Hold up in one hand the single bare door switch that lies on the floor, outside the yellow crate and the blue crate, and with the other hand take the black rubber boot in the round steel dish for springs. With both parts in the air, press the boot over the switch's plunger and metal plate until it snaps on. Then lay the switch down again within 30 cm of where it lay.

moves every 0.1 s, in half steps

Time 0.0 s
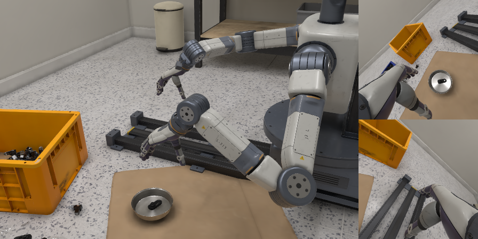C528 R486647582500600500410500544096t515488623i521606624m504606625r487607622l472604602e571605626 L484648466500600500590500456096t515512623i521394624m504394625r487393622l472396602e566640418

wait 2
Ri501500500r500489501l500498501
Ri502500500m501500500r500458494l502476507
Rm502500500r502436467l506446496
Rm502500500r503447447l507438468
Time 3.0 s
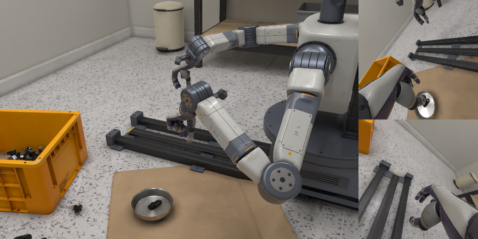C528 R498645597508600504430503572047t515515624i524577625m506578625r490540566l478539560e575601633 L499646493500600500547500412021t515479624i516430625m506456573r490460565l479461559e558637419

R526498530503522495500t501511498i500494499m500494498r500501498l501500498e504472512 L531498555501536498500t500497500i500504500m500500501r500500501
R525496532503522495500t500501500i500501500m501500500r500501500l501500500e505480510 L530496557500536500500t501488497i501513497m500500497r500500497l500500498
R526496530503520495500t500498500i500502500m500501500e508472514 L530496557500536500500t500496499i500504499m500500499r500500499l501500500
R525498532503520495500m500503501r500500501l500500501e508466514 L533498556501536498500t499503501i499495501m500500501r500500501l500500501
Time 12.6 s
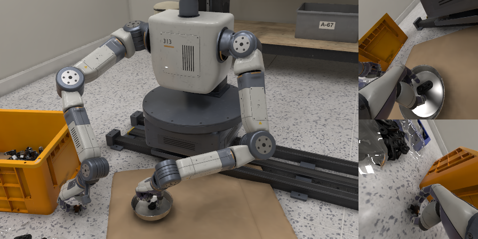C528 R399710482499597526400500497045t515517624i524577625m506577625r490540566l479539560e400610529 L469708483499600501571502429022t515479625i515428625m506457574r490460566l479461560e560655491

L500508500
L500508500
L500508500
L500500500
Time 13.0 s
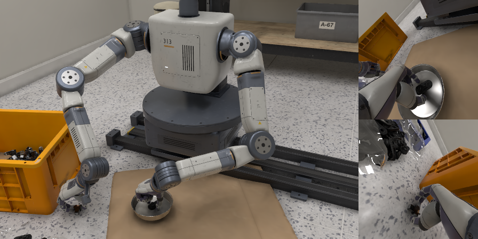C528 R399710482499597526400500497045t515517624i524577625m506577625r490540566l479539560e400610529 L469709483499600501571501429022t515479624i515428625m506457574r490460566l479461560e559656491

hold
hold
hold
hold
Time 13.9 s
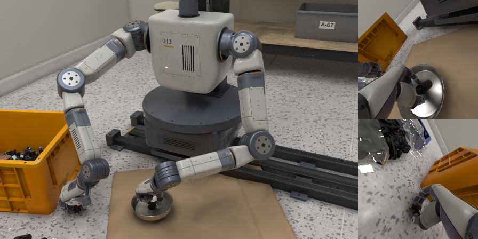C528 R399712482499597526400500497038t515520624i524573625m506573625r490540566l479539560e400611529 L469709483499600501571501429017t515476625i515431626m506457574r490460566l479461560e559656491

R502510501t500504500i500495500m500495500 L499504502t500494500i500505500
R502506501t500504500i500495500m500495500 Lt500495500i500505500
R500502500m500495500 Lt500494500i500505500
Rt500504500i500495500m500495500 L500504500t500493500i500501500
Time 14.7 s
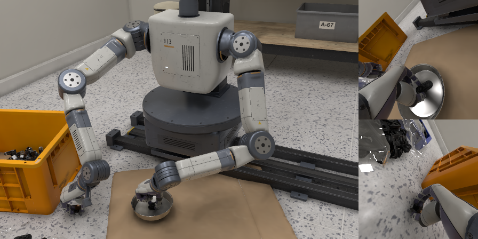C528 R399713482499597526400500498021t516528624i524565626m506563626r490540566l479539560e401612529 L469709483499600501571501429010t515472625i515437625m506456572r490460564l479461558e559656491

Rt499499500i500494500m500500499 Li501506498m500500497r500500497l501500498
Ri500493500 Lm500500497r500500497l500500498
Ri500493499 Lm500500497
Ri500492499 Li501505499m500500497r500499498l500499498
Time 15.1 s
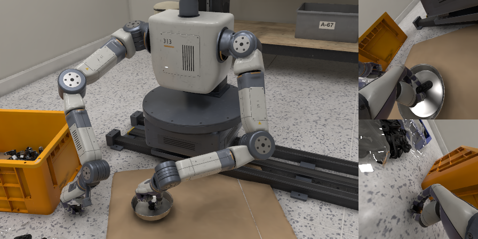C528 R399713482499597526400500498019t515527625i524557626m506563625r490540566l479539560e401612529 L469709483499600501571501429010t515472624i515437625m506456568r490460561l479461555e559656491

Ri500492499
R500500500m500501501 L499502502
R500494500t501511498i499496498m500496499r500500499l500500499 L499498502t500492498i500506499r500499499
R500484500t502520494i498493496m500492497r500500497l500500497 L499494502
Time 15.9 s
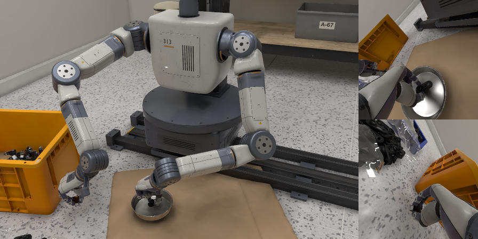C528 R400702482500597526400500498012t515530624i524553625m507562625r490540562l479539556e397605530 L469705483499600501571501429009t515471624i515437626m506456567r490458559l479460554e560655491

R518398490501508491500t502517495m499492497r500500497 L500454500
R530402486502514485500t502520494i498490496m499491496r500500497l500500498 L500444500
R538406481503518481500t502522492i498488495m499490495l500500498 L501440498499500502500
R542408479504520479500t502523492m499489495r500501497l500500498 L502438497
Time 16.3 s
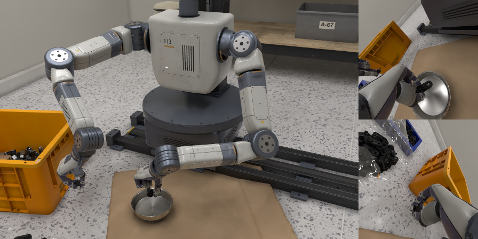C528 R407679479514596526401512509012t515531624i524553625m506561624r490540559l479540553e393593531 L469693483498600500571502429009t515471624i515437626m506456567r490458559l479460554e561653488

R543410480504520479500i497488495l500501498 L505440496498500503500
R544408478504520479500 L506438494497498505500
R543408477503520481500 L507440493495498508500
R544410478503520481500r499501499l500501499 L508442491494498510500
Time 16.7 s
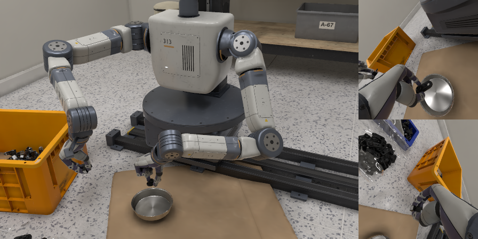C528 R417659474531592524406526523012t515531624i524553625m505561624r490541557l478541551e394586530 L470680481493600497571503430009t515470624i515437626m506456567r490458559l479460554e563650485

R543412480502520478500t502520493i497490495m500491496e511458490 L511442490494498510500
R543412480502520478500t502522492i497489495e515450488 L511440490493496512500
R542418479503522476500t502523492m500490496r500501499e516454489 L512440489493498512500
R543432480503524473500t502520493i497490496m500491496e515462491 L512442489493498512500
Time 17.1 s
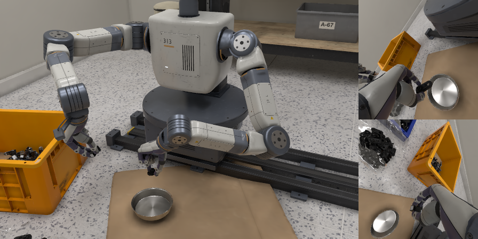C528 R427641470549585519417540538012t515531624i524553625m506561625r490542556l478542551e396577528 L472667479485598491572505431009t515470624i515437626m506456567r490458559l479460554e568648483

R537458483503524473500t502522493i497489496m500490496e510484492 L510444488493496512500
R533476485503524473500t502520493i497490496m500491496r500501500e502504497 L510442488491496514500
R529490488503526473500t502517494i498491496m500492496 L512442489491498514500
R527494487503526473500t501516495m499493497 L511442490493498512500
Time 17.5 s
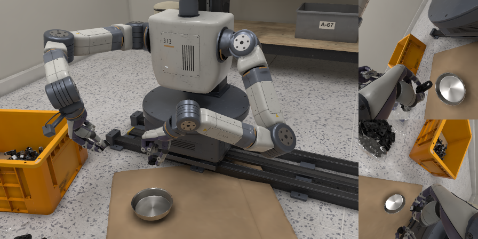C528 R435636466567573510434554553012t515530624i524553625m507561624r490543556l478542551e397576527 L474654476476596485573508432009t515470624i515437626m506456567r490458559l479460554e572645481

R526496488503526473500 L510440488491496511500
R528494489503526473500i498492497 L510442488491496511500
R529494488503526473500 L512442489491498514500t502493499
R529494488503526473500 L511444490491498514500
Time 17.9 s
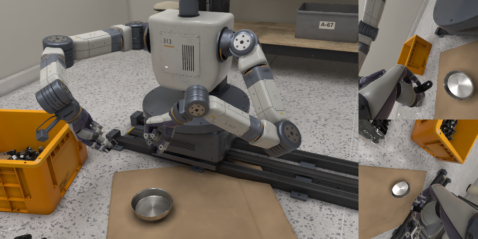C528 R441634464580561499454562563012t514530624i524553625m506562625r490543556l478542551e396580528 L476643474469593479574510434009t515470624i515437626m506456567r490458559l479460554e575642479

R530494490503526473500 L511442490493498512500e505492492
R530494490503524473500 L512442489493496512500
R531496489503524473500 L510442488493496512500
R531496489501526472500 L510442488490498512500
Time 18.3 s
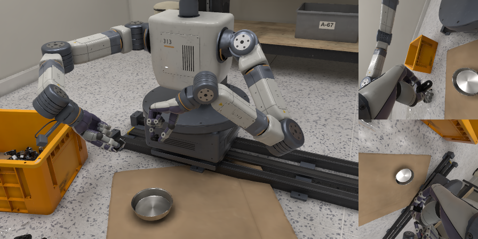C528 R449632460589542482482568571012t514530624i524553625m506562625r490543556l478542551e393586530 L478629471460587472575513435009t516470625i515437626m506456567r490458559l479460554e576639477

R530496490501526472500t502517495m500492497 L510442488491498514500
R531494489503526473500 L511442490493498512500
R532494490503526473500t501516495m500493497 L510442488493496512500
R532496490503526473500 L510444488491496514500
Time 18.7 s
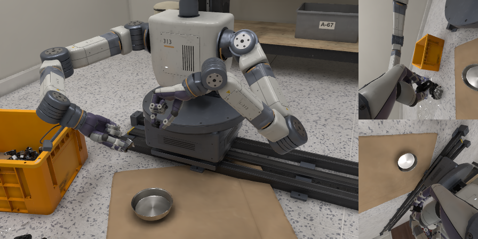C528 R455630457590525465510567573012t514530624i524553625m506562625r490543556l478542551e390592534 L480617468453581466575516435009t516470625i515437626m506456567r490458559l479460554e578635474

R531496489503526473500t502518494i497491496m500491496 L505448482490496512500t499493498
R532494490501524472500t501516495m500492497 L496458476490496512500
R532494490501524472500t502518494 L483490470494498510500
R531496491502524475500t502521493i498490496m499490496 L473520468
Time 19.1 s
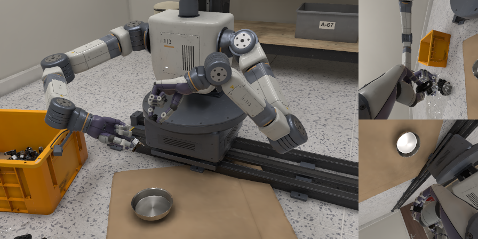C528 R462628454586508449536562570012t514531624i523554625m507562625r490543556l478542551e388600538 L478611463448575460575518436009t515470624i515437626m506456567r490458559l479460554e577634473

R520498494503516483500t503523492i498488495m499489495 L467540470499500502500
R506498499 L468542475
Rt502520493i498490496m500491496 L481528485e486518510
Rt502516495i498493497m500493497
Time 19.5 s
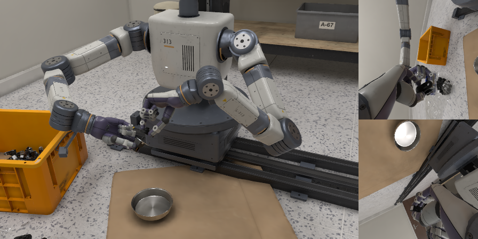C528 R464628454584505445542559569012t514531624i524553625m507562625r490543556l478542551e387602540 L473618458447575460574518436009t514471624i515437626m506456567r490458559l479460554e574637475

hold
L500500500
Ri498492497
hold
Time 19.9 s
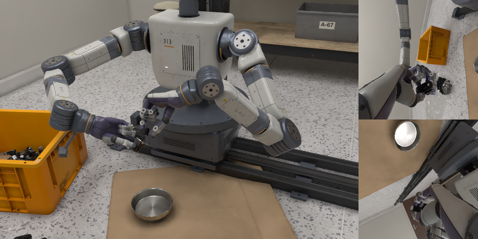C528 R464628454584505445542559569012t515531624i524554625m507562625r490543556l478542551e387602540 L473618458447575460575518436010t514471624i515437626m506456567r490458559l479460554e573638475

hold
hold
Lt502492498
hold
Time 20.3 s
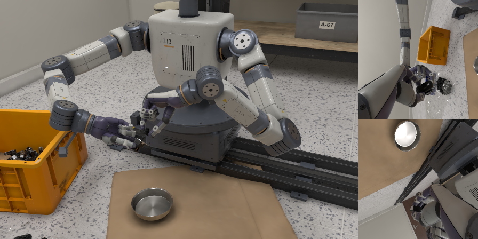C528 R464628454584505445542559569012t515531624i524554625m507562625r490543556l478542551e387602540 L473618458447575460575518436010t515472625i515436626m506456567r490458559l479460554e573638475

hold
hold
L494504498
L490506496500498500500
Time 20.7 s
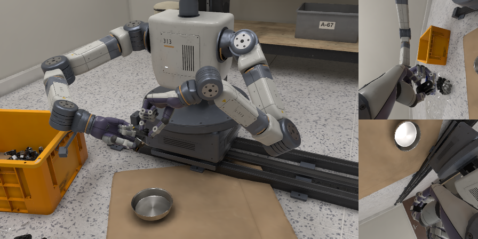C528 R464628454584505445542559569012t515531624i524554625m507562625r490543556l478542551e387602540 L472618458447575460575518436010t515472625i515436626m506456567r490458559l479460554e573638475

L487510494
L491512492
L491512492
L493512493497500501500
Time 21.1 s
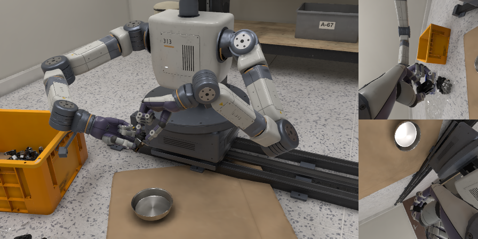C528 R464628454584505445542559569012t515531624i524554625m507562625r490543556l478542551e387602540 L470620457448575459575518436011t515472625i515436626m506456567r490458559l479460554e572639475

Rt501517495m499491497 L494510494497504498500
Rt501519494i497490496m499490496 L499508494495508497500
R502498501498500499500t501522492i497489495m499489495 L498506499498502499500
Rt501523492m499488494 L499506502503494502500
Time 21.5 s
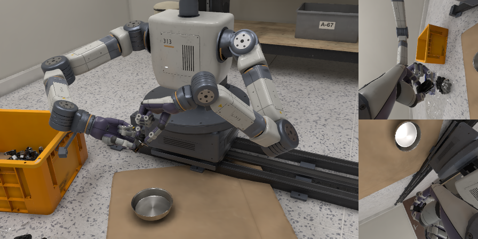C528 R464628454584504445542559569012t515531624i524554625m506562625r490543556l478542551e387603540 L470621456447574459574516435011t515472624i515436626m506456567r490458559l479460554e572638475

L496504502507490504500t500492498
L496502500508490505500
L495500497502498501500
L496500495497506498500
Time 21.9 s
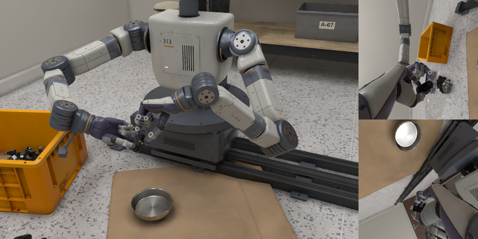C528 R464628454584504445542559569012t515530624i524553625m506561624r490543556l478542551e387603540 L469621456448575459576520439010t515471624i515437625m506456567r490458559l479460554e572640476

L499502497
Rm499490496 L501504498498502499500
L500504500
hold
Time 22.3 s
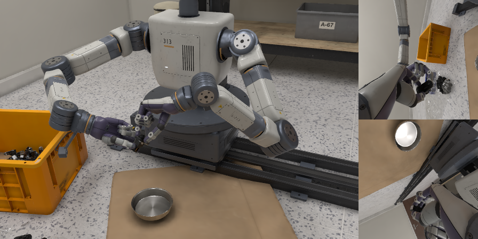C528 R464628454583504445542559569012t515531624i524554625m505561624r490543556l478542551e387603540 L469621456447574459575518436009t516471624i515437625m506456567r490458559l479460554e572639475

hold
hold
hold
hold
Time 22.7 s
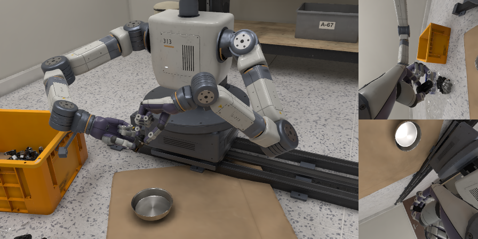C528 R464628454584504445542559569012t515531624i524554625m505561624r490543556l478542551e387603540 L469621456447574459575518436009t516471624i515437625m506456567r490458559l479460554e572639475

hold
Rt500523491
Lt499493499i501508498
hold
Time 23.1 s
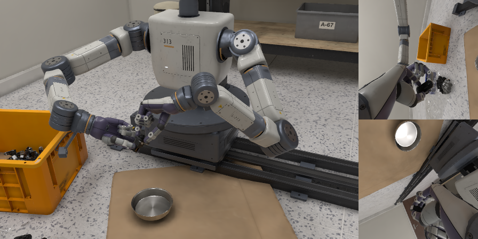C528 R464628454584504445542559569012t515531624i524554625m505561625r490543556l478542551e387603540 L469621456447574459575518436010t515471624i515437625m506456567r490458559l479460554e572639475

hold
Rt499522492
hold
hold
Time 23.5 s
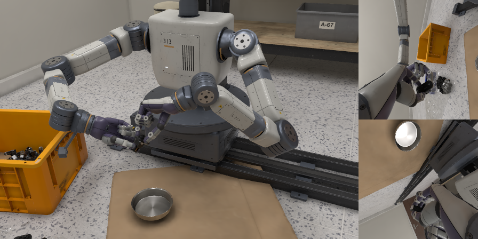C528 R464628454583504445542559569012t515531624i524554625m505561625r490543556l478542551e387603540 L469621456447574459575518436010t515471625i515438625m506456567r490458559l479460554e572639475

hold
hold
hold
hold
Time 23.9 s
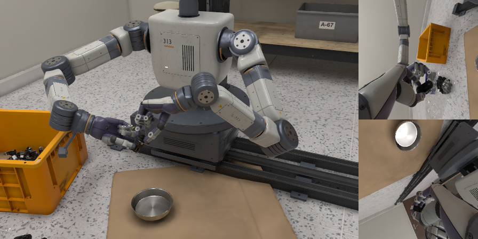C528 R464628454583504445542559569012t515531624i524554625m505561625r490543556l478542551e387603540 L469621456447574459575518436010t515471625i515438625m506456567r490458559l479460554e572639475

hold
Rt498522492m500489495
hold
hold
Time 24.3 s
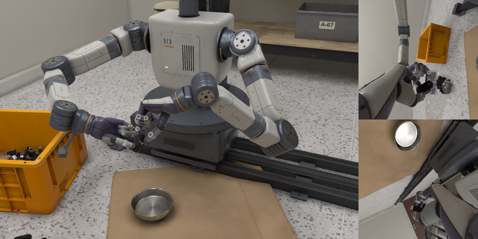C528 R463628454583504445542559569012t515531624i524554625m505561625r490543556l478542551e387603540 L469621456447574459575518436010t515471625i515438625m506456567r490458559l479460554e572639475

hold
hold
hold
hold
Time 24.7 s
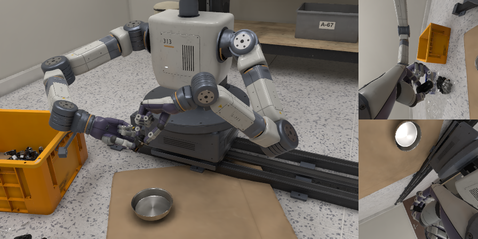C528 R463628454583504445542559569012t515531624i524554625m505561625r490543556l478542551e387603540 L469621456447574459575518436010t515471625i515438625m506456567r490458559l479460554e572639475

hold
hold
Li501507498
Lt500497499i501503499
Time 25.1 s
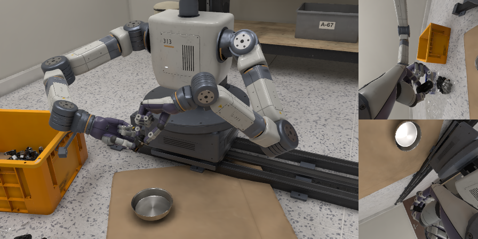C528 R463628454583504445542559569012t515531624i524554625m505561625r490543556l478542551e387603540 L469621456447574459575518436010t515471625i515438625m506456567r490458559l479460554e572639475

Lt500501500i500499500
Lt500503500i500497500
Lt500505500i500495500
hold
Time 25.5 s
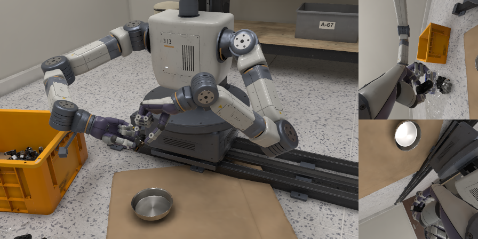C528 R464628454584504445542559569012t513531624i524554625m505562625r490543556l478542551e387603540 L469621456447574459575518436016t515475625i516433625m506456567r490458559l479460554e572639475

Rt498521492i498490496
Rt498514496i499494498m500492496 Lt500499500m500500502r500500502l500500501
Lm500500504l500501502
Rt500515496m500491496 L502498501m500500505l500501504
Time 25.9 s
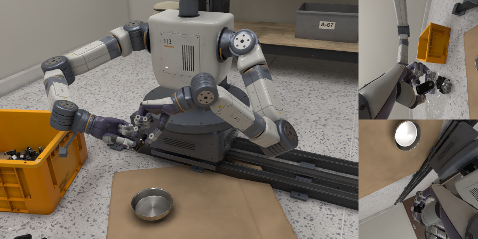C528 R464628454584504445542559569012t511530624i524553625m506562625r490543556l478542551e387603540 L469622456447574459575518436017t515476625i516432625m506457569r490459561l478460555e571639475

Ri499495498 L505494503m500500504r500500502l501501503
L511494509498500499500l500500502
L518496516496498500500r500500502
Rt502516495 L516500515m500500501r500500502l500500501
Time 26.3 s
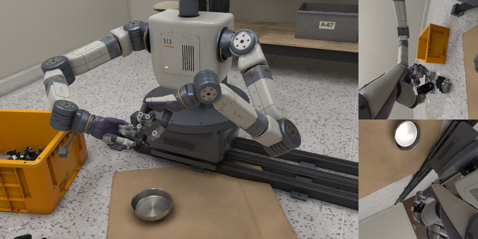C528 R464628454584504445542559569012t511530624i524553625m506562625r490543556l478542551e387603540 L472621458448574457576517437016t515475625i516432625m506457572r490459563l478461558e574639476

Lm500500502
Lr500500502l501500501
Lr500501501
Lr500501501l500500501
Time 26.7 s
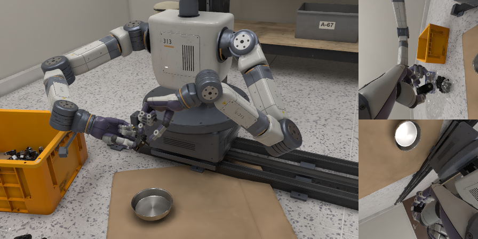C528 R464628454584504445542559569012t512530624i524553625m506562625r490543556l478542551e387603540 L472621459448574457576517437016t515475625i516432625m506457574r490459565l479461559e575639476

Lr500501501
Rt503516495i498495498
hold
Lt500494500i500505500
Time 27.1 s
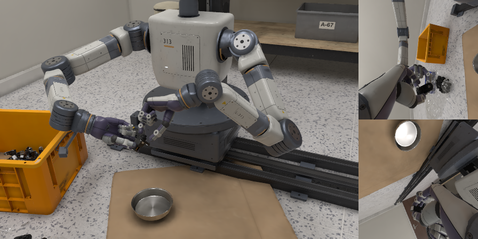C528 R464628454584504445542559569012t513531624i524554625m506562625r490543556l478542551e387603540 L472621459448574457576517437016t515475625i516432625m506457574r490460566l478461560e575639476

L500498500i500510500
L500496500t500494500i500505500
L498498499t500495500i500506500
L498502499t500495500
